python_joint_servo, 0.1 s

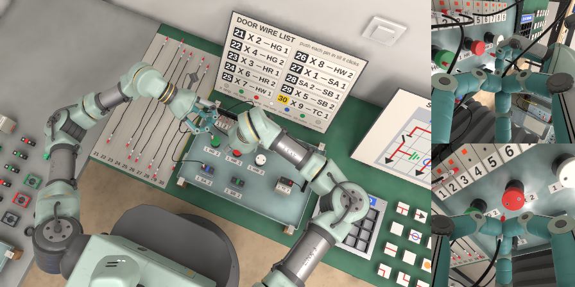R joints 85 23 -87 100 -123 99 15, 485 -31 131, 0 16 -99, -86 -50 -8, 0, tips 0 -9 132, 6 3 132, -7 5 132. L joints 54 38 -47 101 -100 80 -30, 501 53 196, 1 -85 -53, 58 -43 69, 0, tips 0 5 133, 6 -5 134, -9 -5 130. Torso joints 385. Base. Camera 191 -98 1196, 24 11 -96, 41 -91 0
right.servo_j([1.487, 0.402, -1.524, 1.742, -2.143, 1.736, 0.270])
right.gripper.move(0.000)
right.move_thumb(0.000, -0.009, 0.132)
right.move_index(0.006, 0.003, 0.132)
right.move_middle(-0.007, 0.005, 0.132)
left.servo_j([0.947, 0.669, -0.812, 1.766, -1.744, 1.397, -0.528])
left.gripper.move(0.000)
left.move_thumb(0.000, 0.005, 0.133)
left.move_index(0.006, -0.005, 0.134)
left.move_middle(-0.009, -0.005, 0.130)
torso.move(0.385)
base.move(0.000, 0.000, 0.000)

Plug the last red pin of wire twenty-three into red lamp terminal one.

right.servo_j([1.487, 0.404, -1.523, 1.744, -2.142, 1.736, 0.270])
right.move_thumb(0.000, 0.003, 0.123)
right.move_index(-0.009, -0.005, 0.117)
right.move_middle(0.010, -0.006, 0.116)
left.servo_j([0.949, 0.667, -0.814, 1.766, -1.746, 1.397, -0.524])
left.gripper.move(0.001)
left.move_thumb(0.000, 0.000, 0.130)
left.move_index(0.000, 0.000, 0.129)
left.move_middle(-0.007, -0.004, 0.129)
